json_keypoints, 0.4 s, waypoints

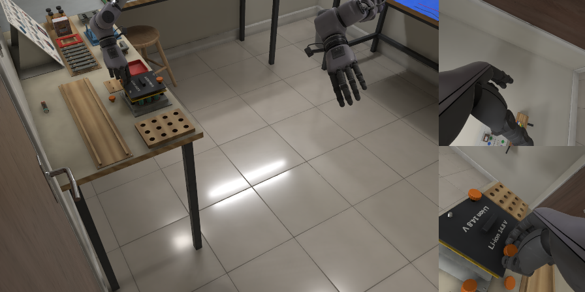R 306 -495 898, -1 -1 -100, 65 76 -1, 19, tips 14 30 124, 22 64 125, 5 65 125, -11 40 62, -27 38 56. L 480 332 1119, 34 53 -78, -92 2 -39, 96, tips 15 12 123, 26 -105 124, 5 -106 125, -16 -106 122, -40 -102 103. Base. Camera 1427 305 1778, -68 -25 -69, -32 95 -2
{"right": {"points": [307.1, -494.2, 1017.9, 293.0, -510.0, 898.2, 318.3, -480.3, 897.7], "thumb": [14.5, 30.2, 123.9], "index": [21.9, 63.7, 125.3], "middle": [5.0, 64.7, 125.5], "ring": [-11.4, 40.5, 62.2], "little": [-27.2, 38.0, 56.4]}, "left": {"points": [439.5, 269.2, 1212.7, 426.6, 333.7, 1096.7, 533.6, 331.2, 1141.4], "thumb": [15.0, 12.0, 123.1], "index": [25.9, -105.4, 124.4], "middle": [5.0, -106.2, 125.3], "ring": [-16.1, -106.3, 121.7], "little": [-39.7, -102.0, 103.2]}, "base": [0.0, 0.0, 0.000]}

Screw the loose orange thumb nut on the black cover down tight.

{"right": {"points": [305.8, -494.5, 1017.9, 293.3, -497.3, 897.9, 317.3, -492.8, 897.8], "thumb": [15.9, 39.2, 121.4], "index": [22.0, 57.8, 124.1], "middle": [5.0, 56.7, 122.5], "ring": [-11.5, 41.0, 57.9], "little": [-27.2, 38.6, 53.7]}, "left": {"points": [439.7, 269.1, 1212.4, 426.8, 333.7, 1096.5, 533.8, 331.2, 1141.3]}, "base": [0.1, -0.1, 0.000]}
